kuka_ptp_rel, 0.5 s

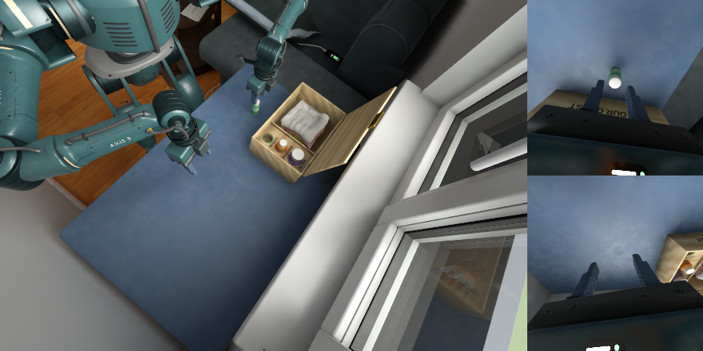R joints 85 33 -79 110 79 -92 53, 452 -84 935, 20 8 -98, -38 93 0, 61. L joints 77 67 -90 130 79 -85 76, 335 246 838, -1 0 -100, -21 98 0, 39. Torso joints 337. Base. Camera 693 -198 1576, -15 33 -93, 64 75 17

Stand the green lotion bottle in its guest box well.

L: PTP_REL {A1 -3.41, A2 -0.66, A3 -1.80, A4 -1.48, A5 -4.16, A6 3.05, A7 -0.07}
